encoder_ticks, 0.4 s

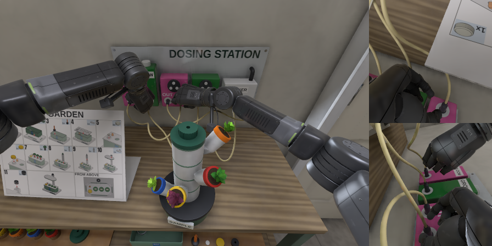R joints 83 22 -73 68 93 -27 -64, 702 15 196, 71 23 -66, 1 94 34, 15, tips 15 26 124, 15 68 125, 6 43 74, -10 40 66, -21 39 59. L joints 106 27 -96 76 68 -75 -72, 673 198 221, 72 57 -40, 1 56 83, 12, tips 15 -27 124, 16 -67 125, 6 -43 74, -10 -41 66, -21 -39 60. Torso joints 247. Base. Head 0 33. Camera 125 0 549, 79 0 -61, 0 -100 0
2995,2296,1212,2824,3110,1740,1325,15,15,26,124,15,68,125,6,43,74,-10,40,66,-21,39,59,3252,2350,958,2915,2823,1192,1230,12,15,-27,124,16,-67,125,6,-43,74,-10,-41,66,-21,-39,60,247,0,0,2048,2048,2424

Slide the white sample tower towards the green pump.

3011,2313,1194,2850,3105,1745,1356,14,15,27,125,15,67,126,6,43,74,-10,40,65,-21,40,59,3260,2359,969,2931,2840,1186,1222,12,15,-27,124,15,-66,125,6,-43,74,-10,-41,65,-21,-39,59,246,0,0,2048,2048,2424
